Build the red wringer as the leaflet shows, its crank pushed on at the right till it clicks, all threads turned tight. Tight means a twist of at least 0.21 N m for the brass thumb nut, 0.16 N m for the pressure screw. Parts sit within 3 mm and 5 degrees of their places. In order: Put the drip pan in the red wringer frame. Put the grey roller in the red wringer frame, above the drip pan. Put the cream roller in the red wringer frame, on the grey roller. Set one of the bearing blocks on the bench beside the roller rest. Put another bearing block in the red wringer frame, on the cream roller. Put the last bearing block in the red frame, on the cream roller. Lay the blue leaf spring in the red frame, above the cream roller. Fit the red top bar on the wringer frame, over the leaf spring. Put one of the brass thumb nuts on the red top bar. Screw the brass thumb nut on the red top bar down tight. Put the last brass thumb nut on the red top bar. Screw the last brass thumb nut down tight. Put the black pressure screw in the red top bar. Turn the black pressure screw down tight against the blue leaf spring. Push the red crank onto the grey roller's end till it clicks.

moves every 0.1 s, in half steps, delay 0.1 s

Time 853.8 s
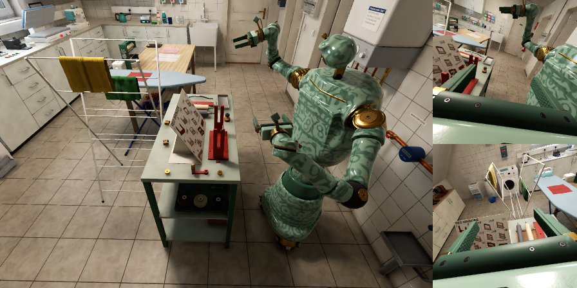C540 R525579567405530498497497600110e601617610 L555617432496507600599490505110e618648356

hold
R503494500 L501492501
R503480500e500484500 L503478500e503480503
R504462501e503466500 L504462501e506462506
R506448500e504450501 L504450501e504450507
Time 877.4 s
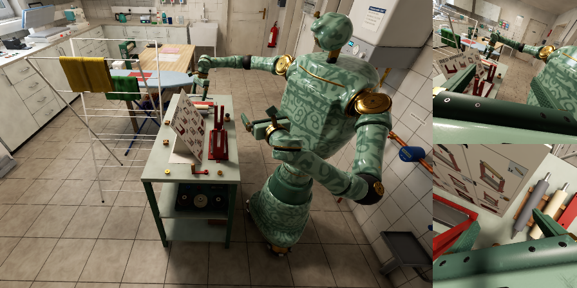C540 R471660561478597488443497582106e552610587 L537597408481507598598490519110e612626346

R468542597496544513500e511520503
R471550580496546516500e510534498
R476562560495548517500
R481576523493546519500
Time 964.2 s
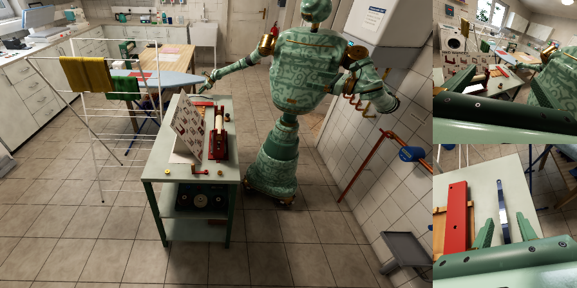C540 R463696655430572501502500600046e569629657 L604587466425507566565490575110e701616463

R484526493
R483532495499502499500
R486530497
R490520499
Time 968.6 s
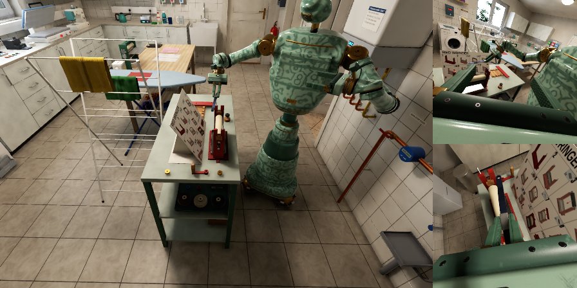C540 R501639518492572431401502514015e519623626 L604587466425507566565490575110e701617463

R523502395499484504500e479524394
R521514415500486503500
R517524439499490501500e503524442
R509520470497494500500e504510476
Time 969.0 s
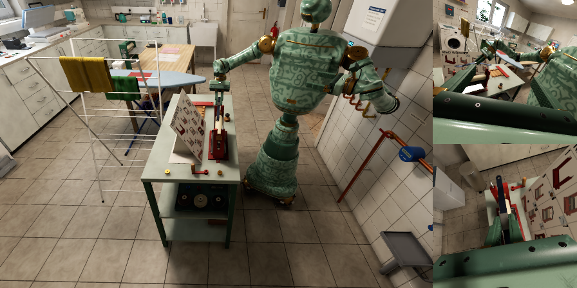C540 R504642498497573431400500504015e513625605 L604587465425507566565490575110e701617463

hold
R501500501
hold
R501500499
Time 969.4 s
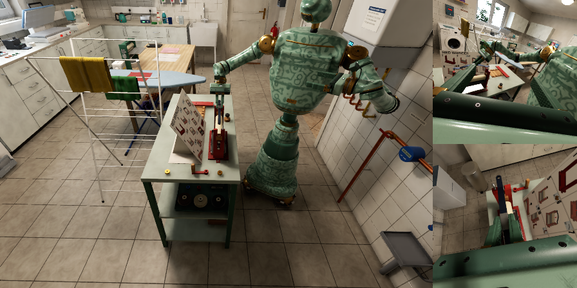C540 R505644496498572430400500502015e514627602 L604587466425507566565490575110e701617463

R501510501
R501520501501500499500
R503528503
R503534503
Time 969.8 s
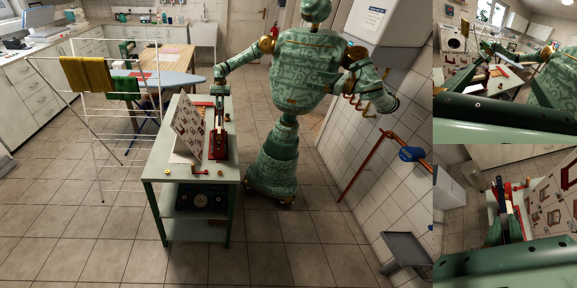C540 R505647496499572431400500502015e514628602 L604587466425507566565490575110e701617463

R501532501
R501526501
R501528501
R501532501
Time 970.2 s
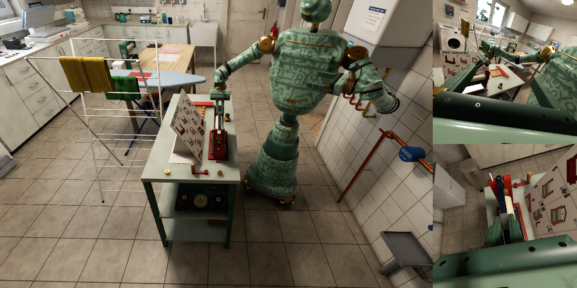C540 R505653496499572431400500502016e516630603 L604587466425507566565490575110e701617463

R503536500
R504536501501500499500e516520501
R503526503
R504520501
